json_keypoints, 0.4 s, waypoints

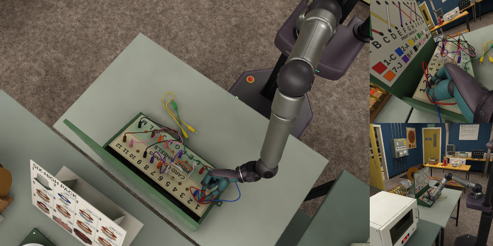R 751 26 947, 89 -1 -45, -1 -100 0, 0, tips 15 37 124, 16 55 126, 6 44 74, -10 40 66, -21 39 59. Base. Camera 913 64 2192, -25 -20 -95, -60 80 -1
{"arm": {"points": [644.3, 26.8, 1001.5, 751.5, 35.5, 947.2, 751.2, 15.5, 947.2], "thumb": [15.1, 37.3, 124.4], "index": [16.2, 54.7, 125.6], "middle": [6.2, 43.6, 73.7], "ring": [-9.7, 40.2, 65.5], "little": [-21.4, 38.9, 59.1]}, "base": [0.0, 0.0, 0.000]}

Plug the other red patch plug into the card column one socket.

{"arm": {"points": [645.7, 30.7, 996.0, 752.9, 37.2, 941.4, 752.5, 17.2, 941.9], "thumb": [16.0, 48.0, 121.9], "index": [18.0, 45.4, 122.5], "middle": [6.2, 43.6, 69.0], "ring": [-9.7, 40.1, 60.8], "little": [-20.0, 39.0, 54.5]}, "base": [-0.2, 0.0, 0.000]}
